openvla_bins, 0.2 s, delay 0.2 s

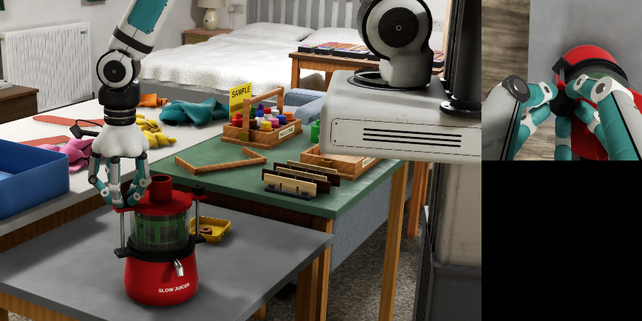R -229 70 1377, -3 95 31, 97 -5 24, 26, tips 0 -21 147, 20 -8 148, 14 16 147, -11 17 146, -19 -6 147. Base. Camera 712, 3 -95 -31

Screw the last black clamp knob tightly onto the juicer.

128 121 126 128 128 128 57 128 124 128 132 128 128 130 131 128 127 130 128 125 128 128 128 128 128
